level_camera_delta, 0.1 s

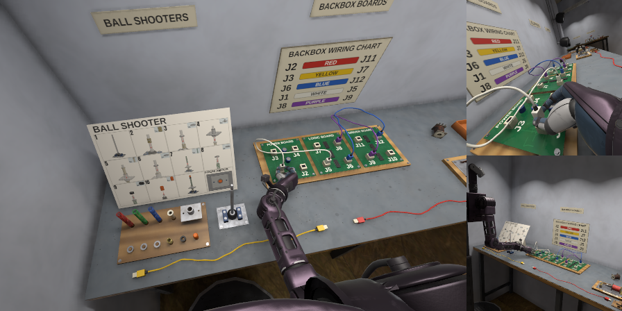R 181 654 419, -10 46 88, 98 -11 16, 5, tips 15 27 105, 13 50 105, 6 38 53, -9 36 47, -18 35 43. Base. Camera 1526, 0 81 59, 100 0 0

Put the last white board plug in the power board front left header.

R500507500499498500495t500521491i504478490m500500500r500499500l500500500 B500500500
